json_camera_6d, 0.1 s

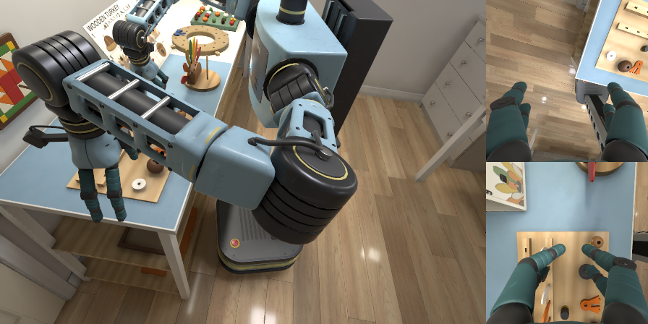R -317 -257 917, -3 40 91, 99 16 -3, 22, tips 19 -10 131, 19 29 131, -19 38 131, -19 -38 131. L -227 36 469, -8 65 76, -11 -76 64, 112, tips 19 66 131, 19 -66 131, -19 -66 131, -19 66 131. Base. Camera 1468, 8 -65 -75
{"right": {"position": [-0.317, -0.257, 0.917], "rotation": [0.156, -0.901, 0.405, 0.987, 0.157, -0.032], "gripper": 0.022, "thumb": [0.019, -0.010, 0.131], "index": [0.019, 0.029, 0.131], "middle": [-0.019, 0.038, 0.131], "ring": [-0.019, -0.038, 0.131]}, "left": {"position": [-0.227, 0.036, 0.469], "rotation": [-0.991, 0.031, -0.134, -0.110, -0.759, 0.642], "gripper": 0.112, "thumb": [0.019, 0.066, 0.131], "index": [0.019, -0.066, 0.131], "middle": [-0.019, -0.066, 0.131], "ring": [-0.019, 0.066, 0.131]}, "base": [0.000, 0.000, 0.000]}

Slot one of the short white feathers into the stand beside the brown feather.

{"right": {"position": [-0.357, -0.210, 0.882], "rotation": [0.145, -0.788, 0.598, 0.987, 0.160, -0.029], "gripper": 0.023, "thumb": [0.019, -0.009, 0.131], "index": [0.019, 0.029, 0.131], "middle": [-0.019, 0.038, 0.131], "ring": [-0.019, -0.038, 0.131]}, "left": {"position": [-0.227, 0.036, 0.469], "rotation": [-0.991, 0.031, -0.133, -0.110, -0.759, 0.642], "gripper": 0.112, "thumb": [0.019, 0.066, 0.131], "index": [0.019, -0.066, 0.131], "middle": [-0.019, -0.066, 0.131], "ring": [-0.019, 0.066, 0.131]}, "base": [0.000, 0.000, 0.000]}
